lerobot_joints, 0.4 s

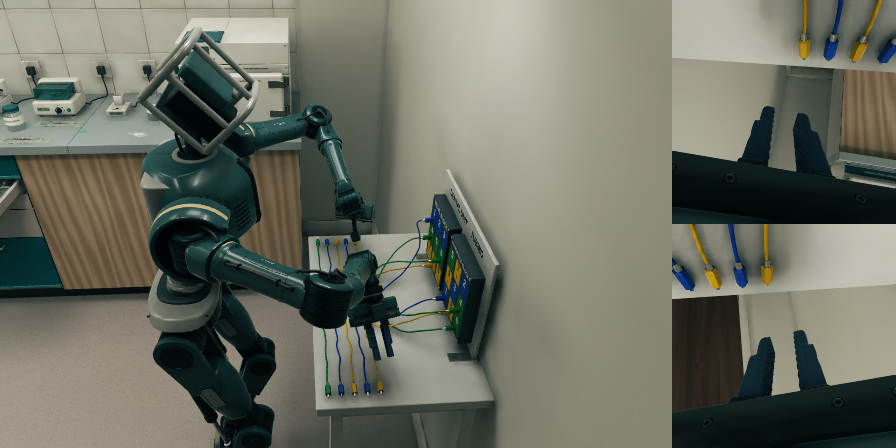R joints 92 37 -117 109 -120 104 -30, 446 -285 106, 19 -68 -71, 96 28 0, 21. L joints 93 33 -117 108 -119 104 -28, 447 268 109, 21 67 -71, -96 29 -1, 21. Torso joints 449. Base. Camera 272 -1084 1016, 6 82 -56, 100 -7 1
{"right_j1.pos": 91.5, "right_j2.pos": 36.5, "right_j3.pos": -116.6, "right_j4.pos": 108.7, "right_j5.pos": -120.5, "right_j6.pos": 104.0, "right_j7.pos": -30.4, "right_grip.pos": 19, "left_j1.pos": 92.6, "left_j2.pos": 33.5, "left_j3.pos": -117.4, "left_j4.pos": 108.5, "left_j5.pos": -118.8, "left_j6.pos": 104.1, "left_j7.pos": -28.1, "left_grip.pos": 19, "t1.pos": 448.5, "forward.pos": 0.0, "left.pos": 0.0, "turn_left.pos": 0.0}

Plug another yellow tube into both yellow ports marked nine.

{"right_j1.pos": 83.5, "right_j2.pos": 32.4, "right_j3.pos": -116.3, "right_j4.pos": 95.7, "right_j5.pos": -116.9, "right_j6.pos": 102.2, "right_j7.pos": -22.1, "right_grip.pos": 19, "left_j1.pos": 84.2, "left_j2.pos": 29.3, "left_j3.pos": -117.7, "left_j4.pos": 95.1, "left_j5.pos": -115.1, "left_j6.pos": 102.4, "left_j7.pos": -19.2, "left_grip.pos": 19, "t1.pos": 448.6, "forward.pos": 0.1, "left.pos": 0.0, "turn_left.pos": 0.0}
